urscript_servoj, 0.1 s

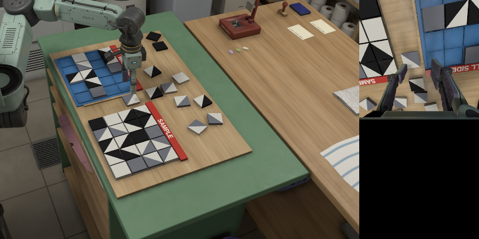R joints -72 106 78 115 -110 -94 -36, 641 84 72, -1 0 -100, 17 99 0, 56. Torso joints 618. Base. Camera 192 -1008 1081, 37 61 -70, 89 -45 8
servoj([-1.2500, 1.8539, 1.3654, 2.0006, -1.9190, -1.6365, -0.6226])
rq_move(135)
set_torso([0.618])
set_base([0.000, 0.000, 0.0000])

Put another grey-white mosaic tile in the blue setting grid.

servoj([-1.0875, 1.8620, 1.4060, 1.8911, -1.8975, -1.6293, -0.6255])
set_base([0.000, 0.000, -0.0001])
